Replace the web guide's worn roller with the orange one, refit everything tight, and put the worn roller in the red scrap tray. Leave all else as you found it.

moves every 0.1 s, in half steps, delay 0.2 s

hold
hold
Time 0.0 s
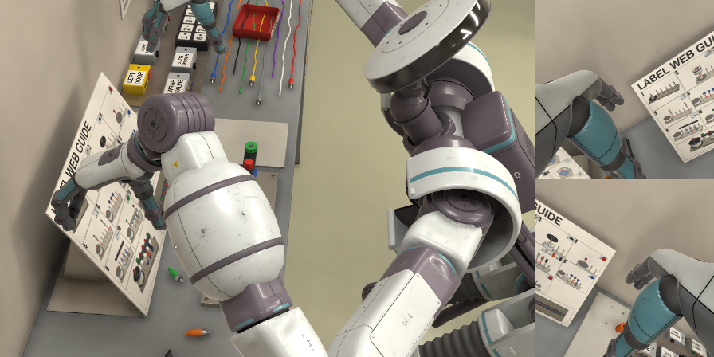C542 R460726613500600500400500509119t521486652i530630654m506630655e533715707 L443724483500600499600500491119t521514652i530370654m506370654e523732401

Ri501500500m501500500
Ri503500500m502500500
Rm503500500
Ri503501500
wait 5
R500502500 L500502500
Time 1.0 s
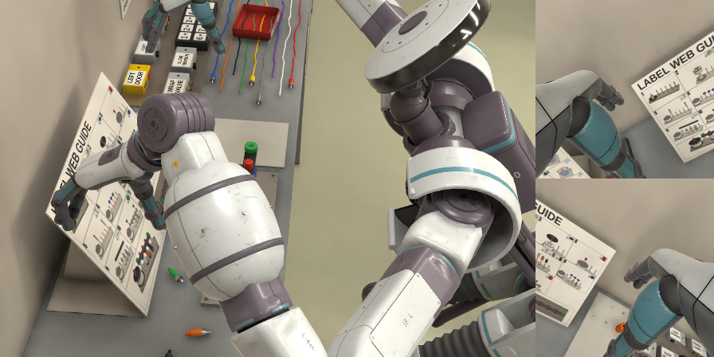C542 R460726613500600500400500509119t521486652i534630654m509630655e533715707 L443724483500600499600500491119t521514652i530370654m506370654e523732401

Re502496501 Le504496498
hold
Re506490502 Le508488496
Re506490502 Le509488495
Re506486502 Le511484496
Re505486504 Le512484494
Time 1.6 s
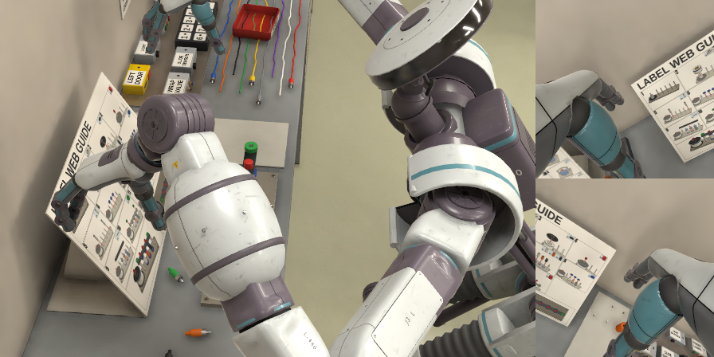C542 R460727613500600500400500509119t521486652i534630654m509630655e534714708 L443725483500600499600500491119t521514652i530370654m506370654e524731400

Re506486505 Le512484494
Re509482505 L500502500e515480494
R499504502e509482505 Le515480494
Re509480505 Le515476494
Re509476505 Le516474492
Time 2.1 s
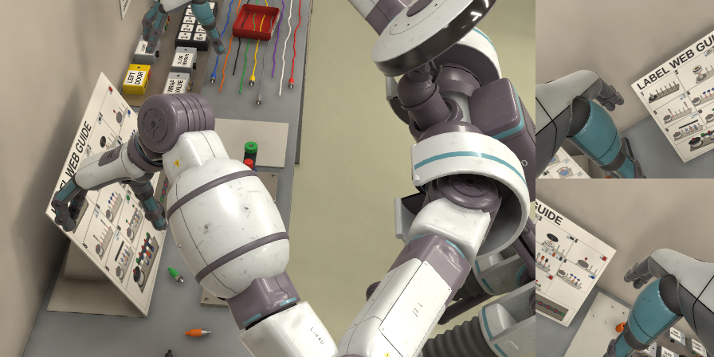C542 R460727613500600500400500509119t521486652i534630654m509630655e535710708 L443725483500600499600500491119t521514652i530370654m506370654e527727399

Re509478505 Le519474492
Re509476505 L501502498e517470491
Re510472503 Le519470492
Re510472503 Le518468494
Re509476505 Le515470494
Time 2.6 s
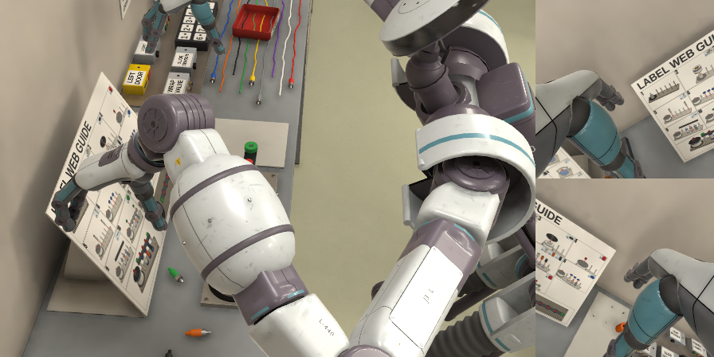C542 R460727613500600500400500509119t521486652i534630654m509630655e537704710 L443725483500600499600500491119t521514652i530370654m506370654e531720397

Re509474505 L500500500e518468494
Re510470503 L500502500e518464494
R500502500e510472503 Le517468495
R500502500e510472503 Le517466495
Re510468503 L500500500e517462495
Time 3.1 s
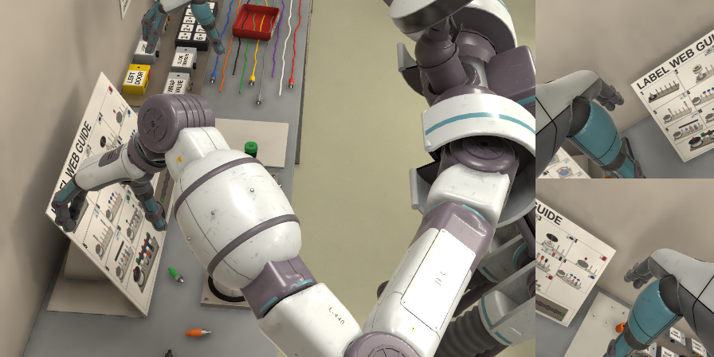C542 R460727613500600500400500509119t521486652i534630654m509630655e540697711 L443725483500600499600500491119t521514652i530370654m506370654e535711395

Re510470503 Le517464495
Re510470500 Le515466497
Re512466502 Le515462497
Re510468500 Le515462497
Re510472500 L501502498e514468498
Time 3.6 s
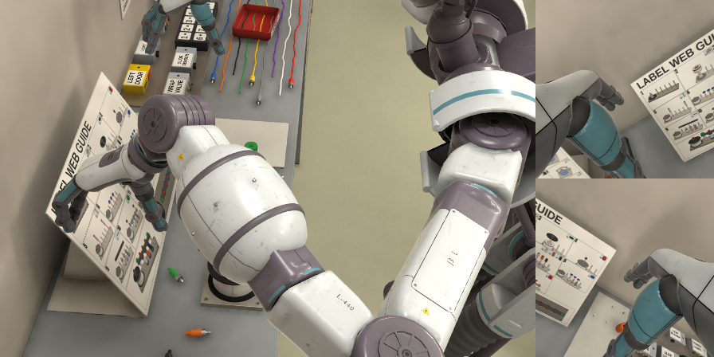C542 R460727613500600500400500509119t521486652i534630654m509630655e542690711 L443725483500600499600500491119t521514652i530370654m506370654e539702394

Re511468499 L501500498500500500500e514464498
Re512464497 Le514462498
R500502500e512466497 Le513462500
R500498500e514464496 Le514460501
R500498500e515458494 L500498500e516454502
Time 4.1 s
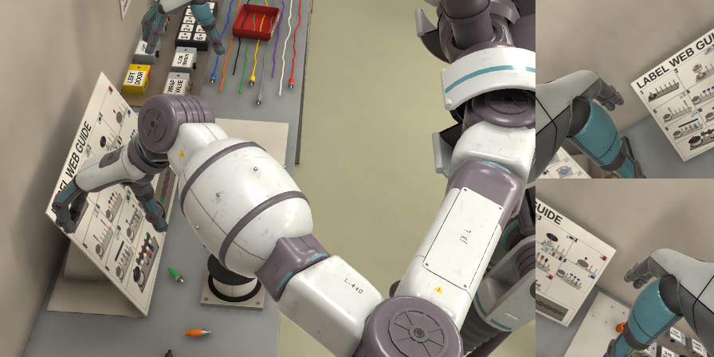C542 R460727613500600500400500509119t521486652i534630654m509630655e545681711 L443725483501600499600499491119t521514652i530370654m506370654e542693394

Re515458494 Le516456502
R500500500e515466494 Le513466503
Re511476496 L502502501e510476503
R500496500e511478496 L500496500e509478502
Re508482496 Le507482501
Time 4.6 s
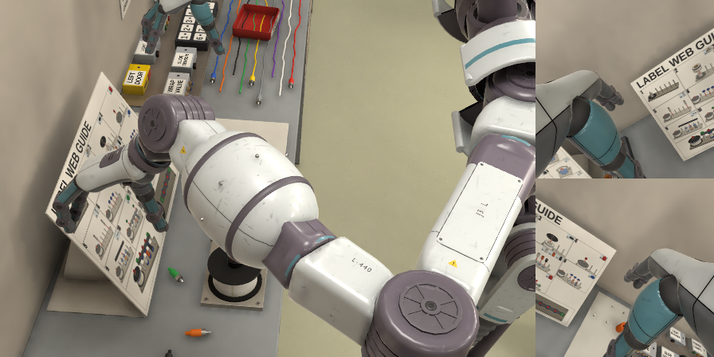C542 R460727613500600500400500508119t521486652i534630654m509630655e548671709 L443725483501600499600499491119t521514652i530370654m506370654e545683395

Re508482496 L500494500e507482501
R500496500 Le507486501
R500494500
L500496500
L500500500
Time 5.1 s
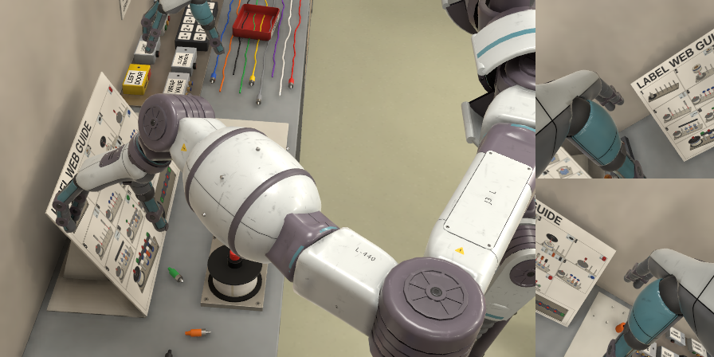C542 R460727613500600500400500508119t521486652i534630654m509630655e550666708 L443724483500600499600500491119t521514652i530370654m506370654e547678395

hold
hold
hold
hold
R500498500 B494500500
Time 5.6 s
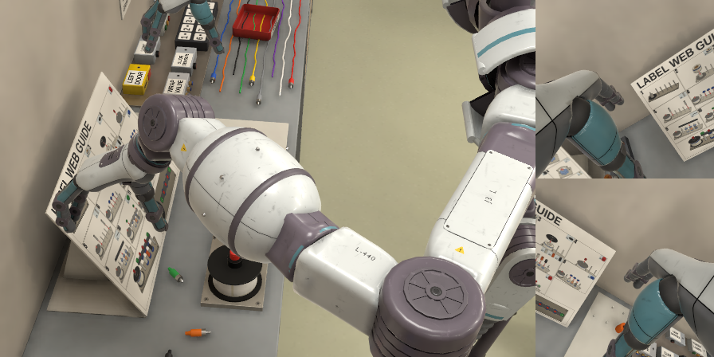C542 R460727613500600500400500508119t521486652i534630654m509630655e551666708 L443725483500600499600500491119t521514652i530370654m506370654e547678396

B480500500
B464500500
B455500500
B456500500
B466500500
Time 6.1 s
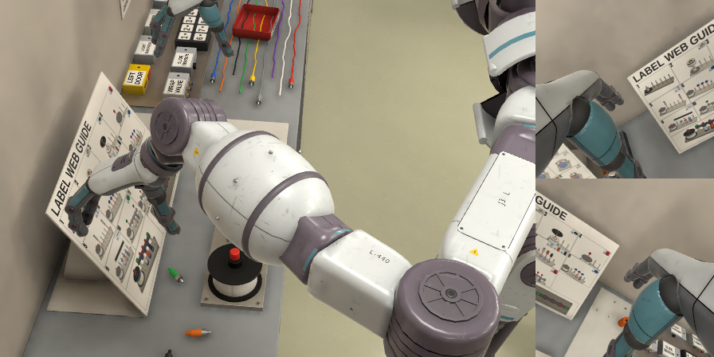C542 R468728612501600500400501508119t521486652i534630654m509630655e557666707 L450726483501600499600499491119t521514652i530370654m506370654e554678395

hold
hold
hold
hold
hold
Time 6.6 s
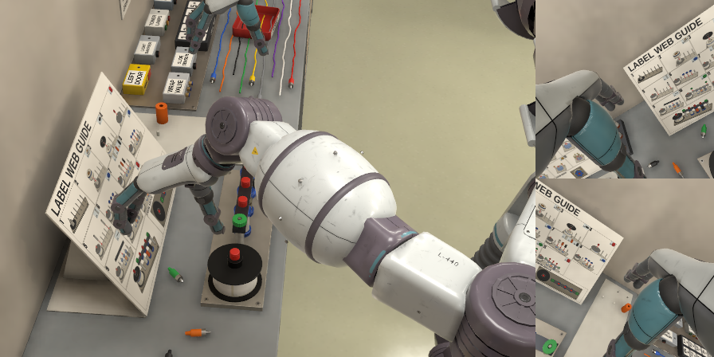C542 R481726611499600500400499508119t521486652i534630654m509630655e572666706 L464724481500600500600500491119t521514652i530370654m506370654e568678394

hold
hold
hold
hold
hold
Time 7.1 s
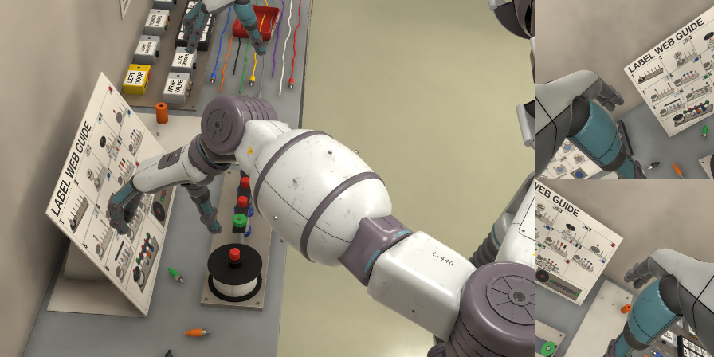C542 R482726611499600500400499508119t521486652i534630654m509630655e571666706 L465724481500600500600500491119t521514652i530370654m506370654e568677394

hold
R511510476t500503501i500496501m500497500 L506498499t500497501i500503501m500503500
R517524450t500506501i500493501m500493500 Lt500494501i500507501m500507500
R518542422t500509501i500491501m500490500 Lt500491501i500510501m500510500
R516548408t500511501i500491500m500489500e432512451 Lt500489500i500510500m500511500
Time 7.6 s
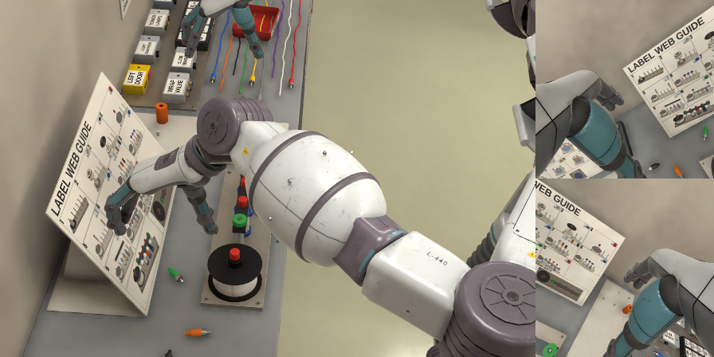C542 R482728608500600500400500508119t521488652i534627654m509629654e570666705 L464724482500600499600500491119t522512652i530372654m506372654e567678394

R518554400t500511500i500490500m500489500e425514443 Lt500489500i500509500m500511500
R522550398t500511500i500490500m500489500e424518435 Lt500489500i500509500m500511500
R525548397t500510500i500490500m500489500e423524429 Lt500490500i500510500m500511500
R525550400t500510500i500489500m500489500e426526426 Lt500489500i500510500m500511500
R524556402t500511500i500489500m500490500e428534420 Lt500489500i500511500m500511500
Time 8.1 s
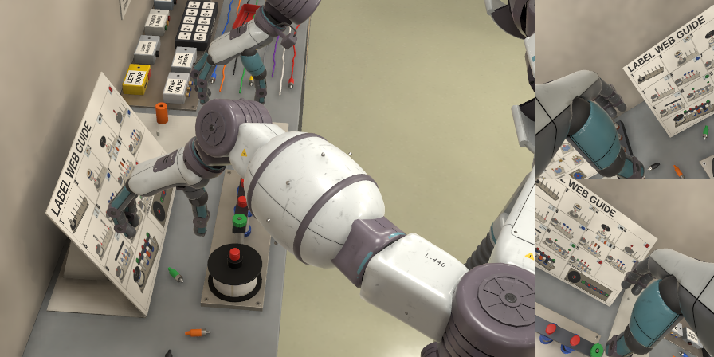C542 R486740584500600500400500509086t522505653i534611655m509611654e553671693 L463725481500600499600500491086t522495653i530389655m506389654e567678394

R520550401t500510500i500489500m500490500e432532415 Lt500489500i500511500m500511500
R521550399t500509500i500489500m500489500e436534411 Lt500490500i500511500m500510500
R523548403500500500500t500509500i500489500m500489500e441536410 Lt500491500i500505500m500505500
R519540421t500509500i500489500m500489500e456532424 Lt500498500i500505500m500505500
R513530442t500509500i500494500m500494500e471524444 Lt500498500
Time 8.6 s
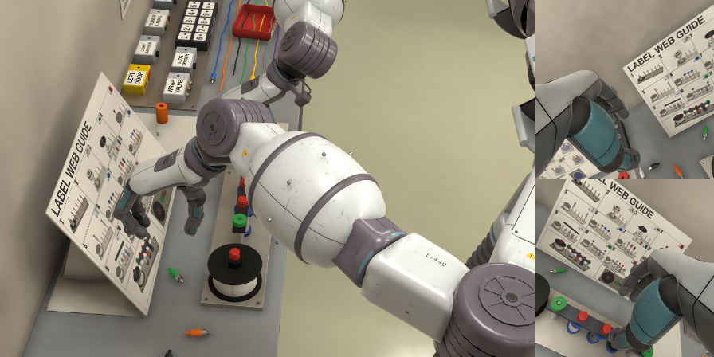C542 R492754558500600500400500508054t522520654i534594655m509594655e535678672 L463725482500600499600500491053t522479653i530406655m506406654e567678394

R509516469t500510500i500494500m500495500 Lt500498500i500504500m500501500
R502504491t500503499i500496499m500497499 Lt501482497i500512498m500506499
Rt501519495i499487497m500489497 Lt500499500i500501500m500501500
Rt500501500i500499500m500498500 Lt499502500i500497500
R497502500t500506499i499498500m500498500
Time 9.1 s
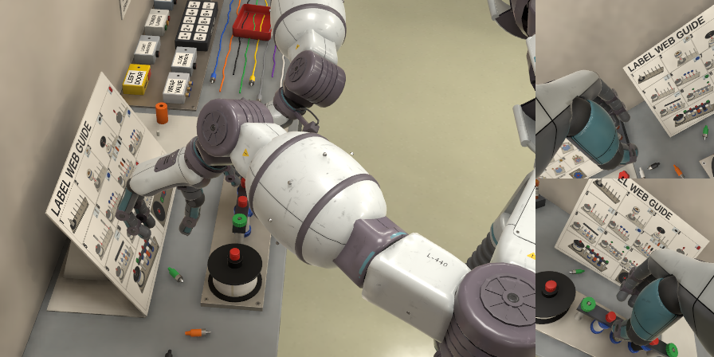C542 R495759548500600500400500509031t522532653i534582654m509584654e528683659 L463725481500600499600500491034t522468652i530416654m506412654e568678394

R487520500t499493502i500505501m500504501
R479542501m500502501 Lm500499500
R483562502e501532496 L500500500
R490566503e501534496
R499556502e501530496
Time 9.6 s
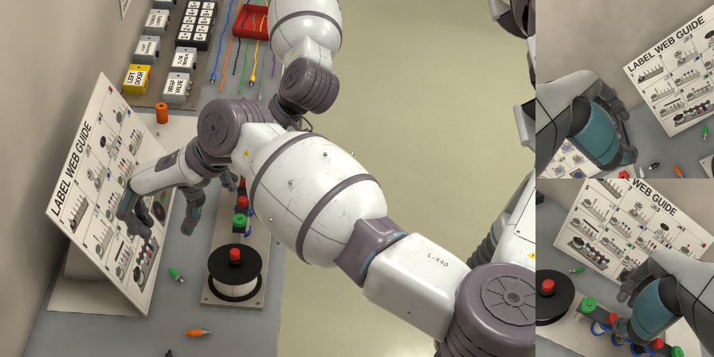C542 R492765548500600500400500509027t521534653i533581654m509582654e528686659 L463725481500600499600500491044t521474653i530410655m506410654e568678394

R502538501e501522498
R502516501
hold
hold
hold
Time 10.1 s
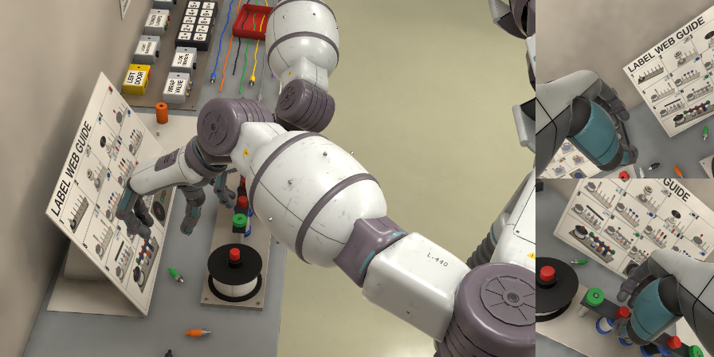C542 R492775548500600500400500508028t521534653i533582654m509582655e528692658 L463725481500600499600500491044t521474653i530410655m506410654e568678394

Rt500502500m500498500
Rt500505500i500496500m500495500
Rm500495500
Rt500505500i500496500m500495500
Rt500504500i500496500m500495500
Rt500499500i500496500m500495500
Ri500496500m500495500
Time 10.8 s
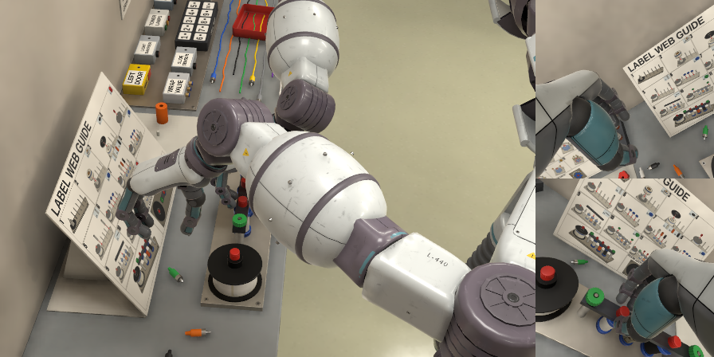C542 R492775548500600500400500508019t521538653i533578654m509577655e528692658 L463725481500600499600500491044t521474653i530410655m506410654e568678394

R498500499i500496500m500495500
Ri500496500m500495500
Ri500496500m500499499
Ri500495500m500500499
Ri500495500
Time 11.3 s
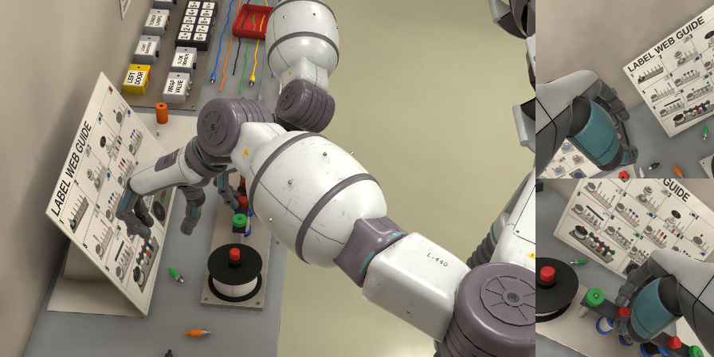C542 R492775548500600500400500509014t521537653i533572654m509570655e528692658 L463725482500600499600500491044t521474653i530410655m506410654e568678394

Rt501506499i500498499m500497499
Rt502516496i498494497m500492497
Rt503525492i497490495m499488494
Rt502520493i498491496m499490495
Rt502518495i499492497m499491496
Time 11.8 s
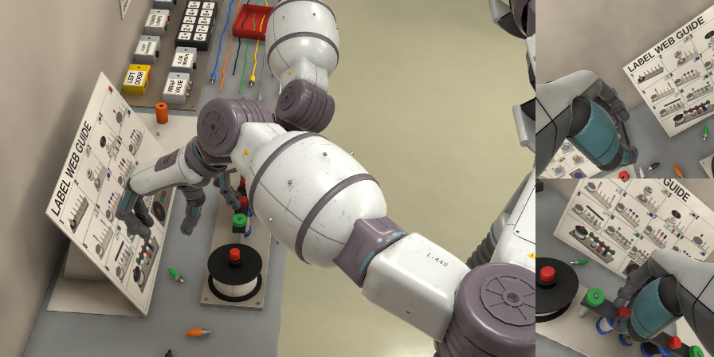C542 R492775548500600500400500508009t521540653i533568654m509569654e528692658 L463725481500600499600500491044t521474653i530410655m506410654e568678394

hold
R500496500t501517495
R500494500
hold
R500494500t502520493i497491496m499489494
R500492500t502523492i497490496m499488494
R500490500t502525491i497488495m499487493
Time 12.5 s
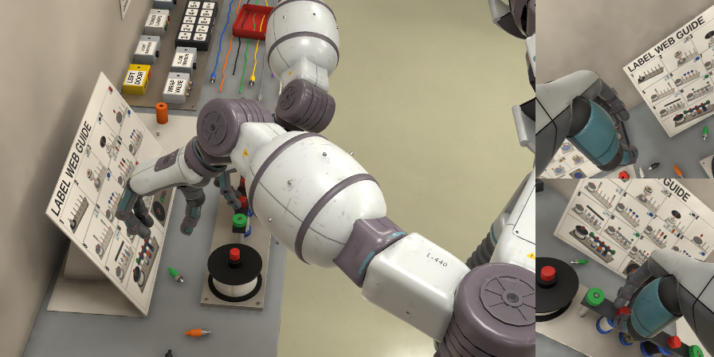C542 R492775548500600500400500508008t521541653i534568654m509569654e528692658 L463725481500600500600500491044t521474653i530410655m506410654e568678394

Rt501519494i498492497m500490495
Rt501516495i499493497m500491496
hold
hold
hold
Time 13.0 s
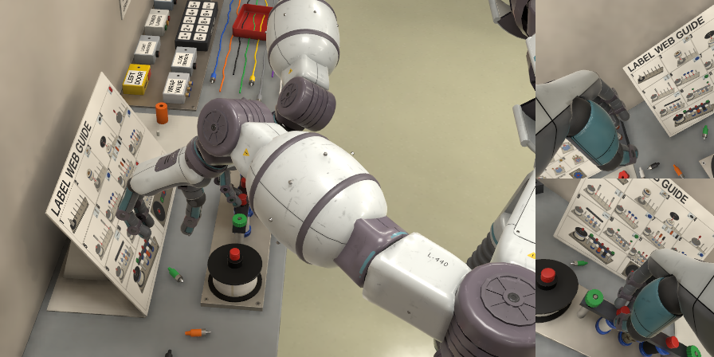C542 R492773548500600500400500508008t522541653i534568654m509569654e528692658 L463725481500600499600500491044t521474653i530410655m506410654e568678394

R500476503t500515495i498494498m499492496
R501454511t499512497i498495499m499493497
R504456544t499511497i499496499e521468545
R508478580t499508498m500494498e542474576
R511494606i499496498e560482596
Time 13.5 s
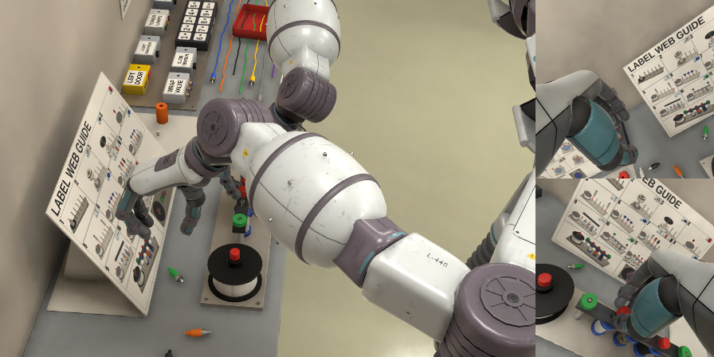C542 R492768550500600500400500509008t522541653i533569654m508569654e529689660 L463725481500600500600500491044t521474653i530410655m506410654e568678394

R510498613t498507498i499497499m500495498e569486600
R510500613t498506498i499498499e575486598
R511502611t499507498i499497499m500495497e581486595
R511498608t499508498e587486590
R511500608t499510497e591488585
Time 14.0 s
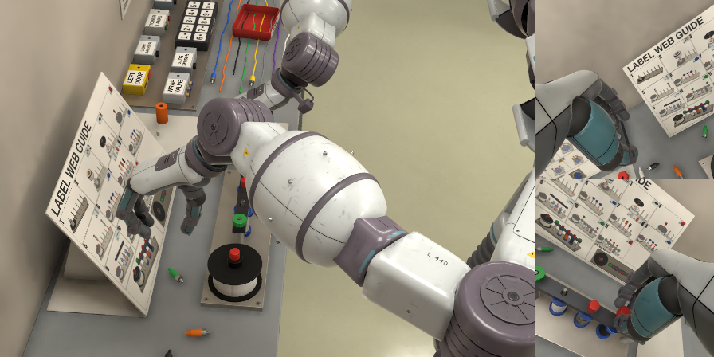C542 R495766577500600500400500508009t521540653i533569654m509569655e543685683 L463725482500600499600500491044t521474653i530410655m506410654e568678394

R510508610e594492577
R509520604498502499500t499509497e591498569
R507538585e571508549
R507562559e546522529
R501580531e518530509
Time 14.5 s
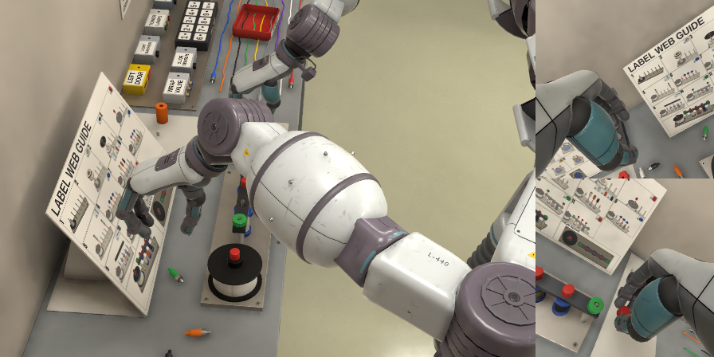C542 R497768604500600500400500509009t521540653i533569654m509570654e567682703 L464725482500600500600500491044t521474653i530410655m506410654e568678394

R498586512t499507498
R499586502t499505499i500498500m500496498
R500578500t499506499m500495498
R500558500t499508498i500497499e492528491
R502538501t499509498m499494498e493514492
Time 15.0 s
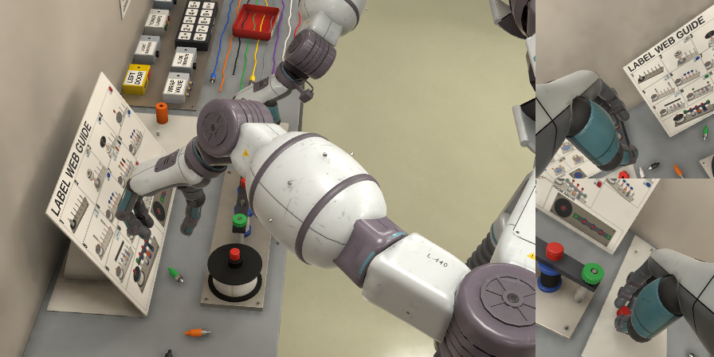C542 R498789610501600500400501509009t521539653i534569655m509570654e572690706 L463725481500600500600500491044t521474653i530410655m506410654e568678394

R500516500
R500506500t499506499i499500500m500496498
Rm500496498
Rt499506498i499499499
Rt499505498i500498499
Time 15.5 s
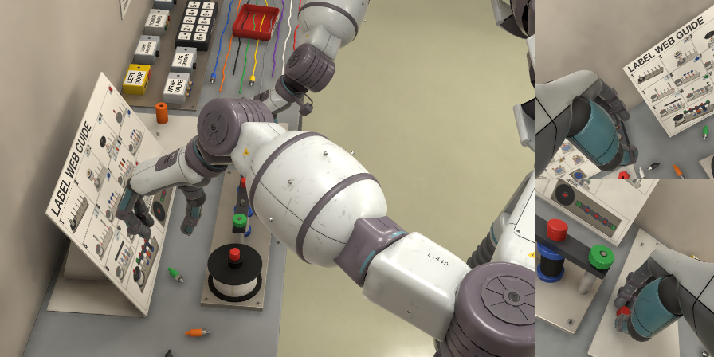C542 R498796611500600500400500509009t521540653i534569654m509570655e570694704 L464725481500600499600500491044t521474653i530410655m506410654e568678394

Rt500502500i500499500m500498500
Rt500500501i500500501m500501500
Rt500499500i500501500
Ri500501500m500501500
Rt500498500i500502500m500501500
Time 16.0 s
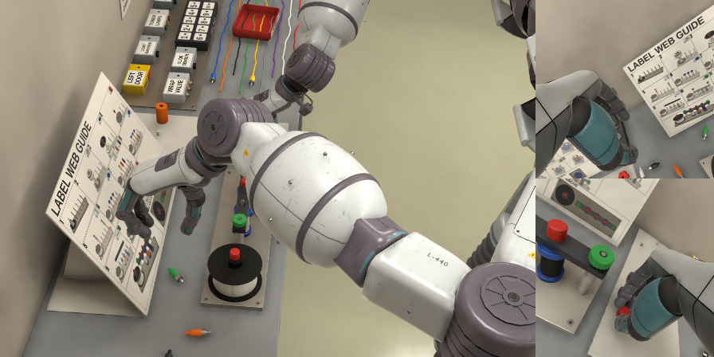C542 R498796611500600500400500509010t521539653i534569655m509571655e570694704 L463725481500600499600500491044t521474653i530410655m506410654e568678394

Rt500496500i500504500m500503500
Rt500492500i500511500m500510500
Rt501490500i500515499m500514499
Rt501490500i500514499m500513499
Rt501493500i500506500m500506500
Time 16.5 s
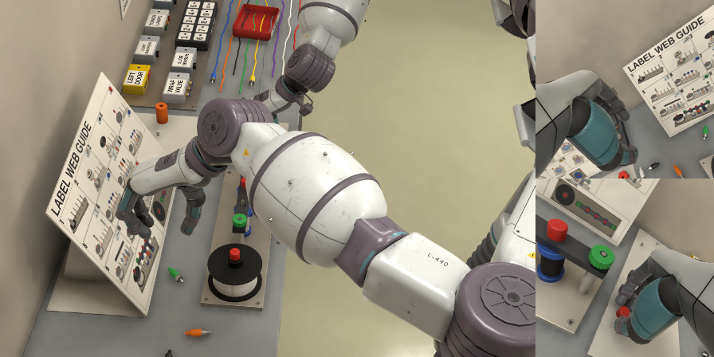C542 R498796611500600500400500509022t521535653i534577654m509577654e570694704 L463725481500600499600500491044t521474653i530410655m506410654e568678394

Ri500499501m500499501
Ri500496501m500496501
Rt500500501i500501500m501500500
Rt500504501i500499500m500497500
Rt500505500i500498500
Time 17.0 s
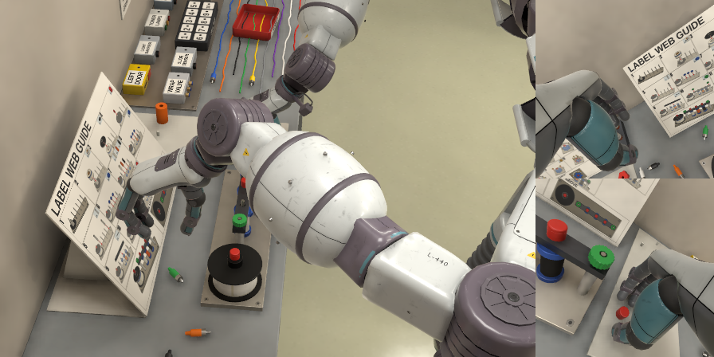C542 R498796611500600500400500509037t522526653i534584655m509585655e570694704 L463725481500600499600500491044t521474653i530410655m506410654e568678394

Rt500506500
Rt500505499i500499500m500498499
Rt501510498i500498499m500497498
R497502500t501513497i499496499m500495498
R498498499
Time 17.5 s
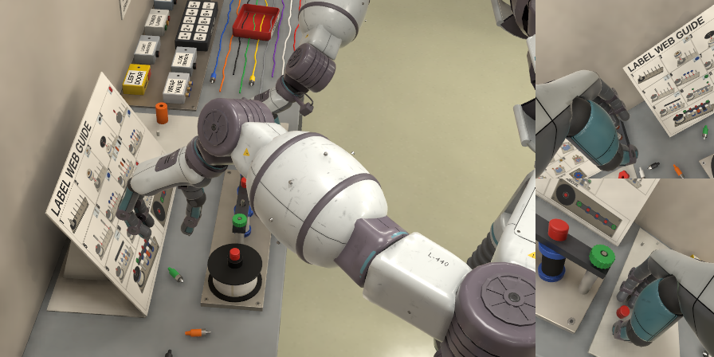C542 R498796611500600500400500509031t521530653i534582654m509582654e570694704 L464725481500600500600500491044t521474653i530410655m506410654e568678394

R500476500
R500452500t499493502i501503501m500504502
R500430497
R502420491e502460507
R498416480e490458500
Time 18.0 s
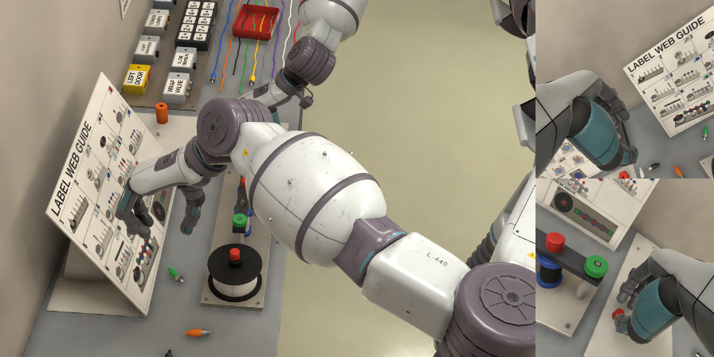C542 R498790610500600500400500509021t522538652i533580654m509580654e571692705 L463725482500600500600500491044t521474653i530410655m506410654e568678394

R497420465m500501500e477464490
R495434445e457474474
R492446427e438480459
R491464409e421492442
R490480397e412502428
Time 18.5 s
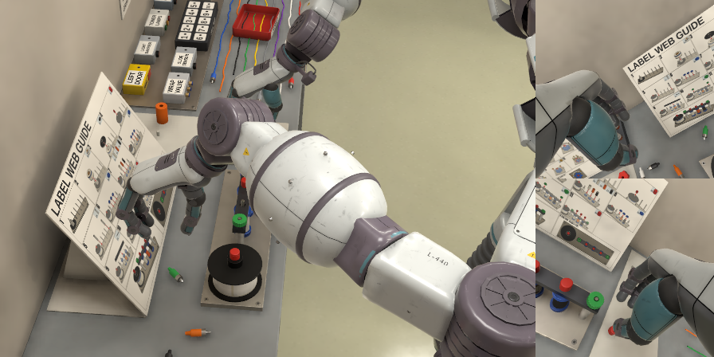C542 R497770602500600499400500509028t521534653i534582655m509582655e568684704 L464725482500600499600500491044t521474653i530410655m506410654e568678394

R489492392e409508418
R489496392e413510413
R490502393e420514411
R491506401502498501500e429516413
R493522431e453522434
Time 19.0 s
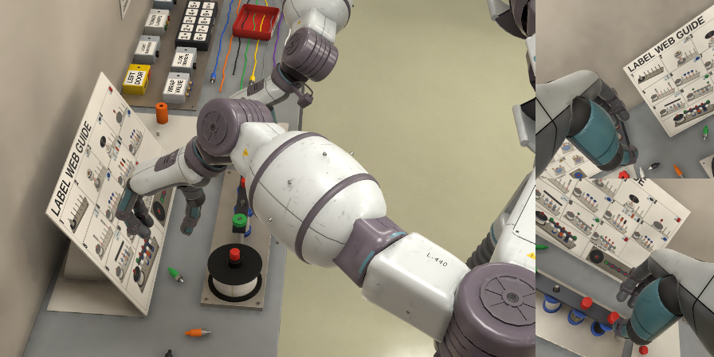C542 R494766575500600500400500509028t521534653i534582655m509582655e546684686 L463725481500600499600500491044t521474653i530410655m506410654e567678394

R497544465500500500500e477530464
R497544490e494526485
R500532500
hold
R502506501
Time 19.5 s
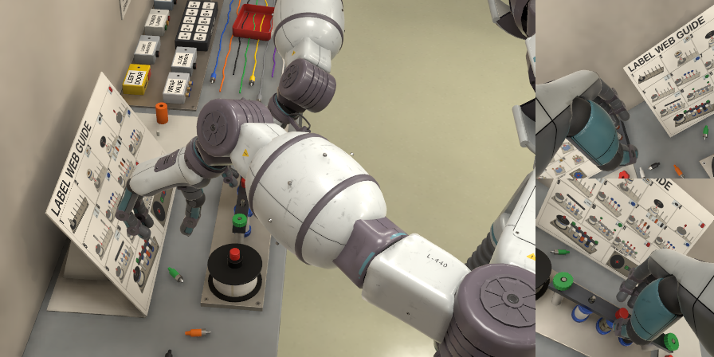C542 R493774562500600500400500509028t521534653i534582655m509582655e535690671 L463725481500600499600500491044t521474653i530410655m506410654e568678394

hold
hold
Rt500501500i500498500m500498500
R500500500t500505500i500495500m500495500
Rm500495500
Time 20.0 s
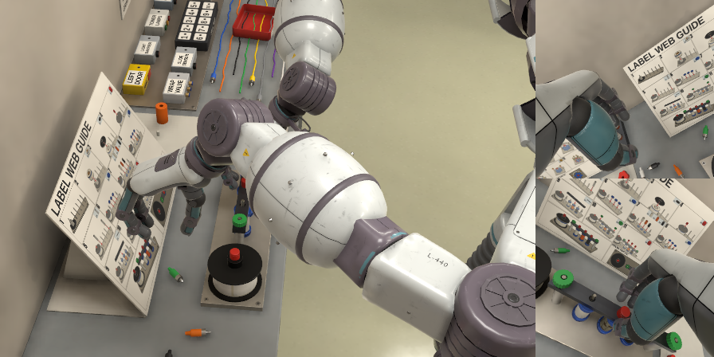C542 R493775563500600500400500509028t521534653i534582655m509582655e536691672 L463725481500600500600500491044t521474653i530410655m506410654e568678394

Rt500504500i500495500m500495500
Rt500504500i500495500m500495500
Ri500495500m500495500
Rt500499500i500495500m500495500
Ri500495500m500495500
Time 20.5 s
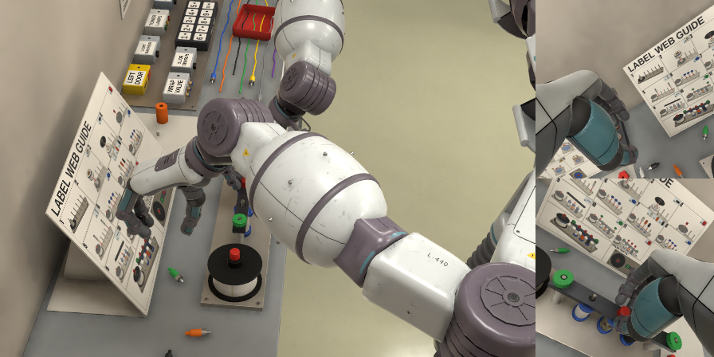C542 R493775563500600500400500509015t521539653i534574655m509575655e536691672 L463725481500600499600500491044t521474653i530410655m506410654e568678394

Ri500494500m500500499
Ri500494500
Rt501505499i499498499m500496499
Rt501513497i498495498m500492498
Rt501513496i498495497
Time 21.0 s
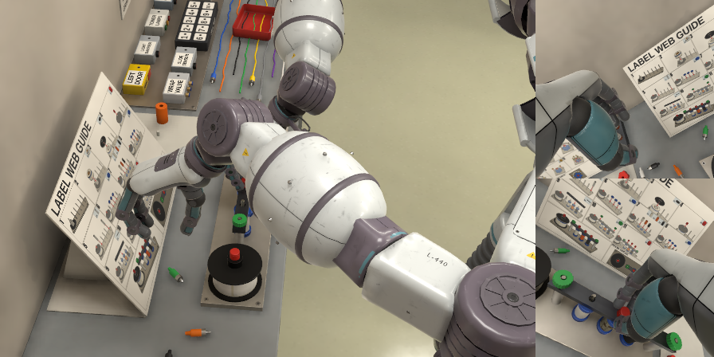C542 R493775563500600500400500509012t521538653i534567655m509573654e536691672 L463725481500600499600500491044t521474653i530410655m506410654e568678394

Rt501515496i498493497m499492496
R500498500t501517495i498492497m499490496
R500496500t501518494m499490495
R500494500i498491496m499489495
R500494500t502521493i498490495m499487494
R500492500t502523492i498489495m499486493
R500490500t502526491i497488495m499485493
Ri497489496
Rt501520494i498493498m499488495
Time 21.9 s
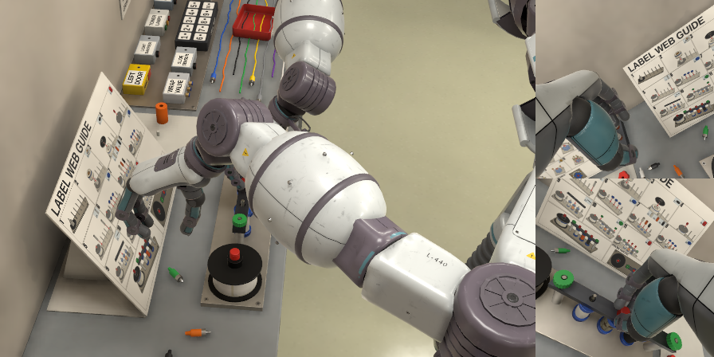C542 R493775562500600500400500509007t522541653i534566653m509570654e536691672 L463725481500600500600500491044t521474653i530410655m506410654e568678394

Rt501518495m500489495
hold
Rt501518494
R502494501t501517495i499494498m499489495
R500476503t500514495i499496498m499490495
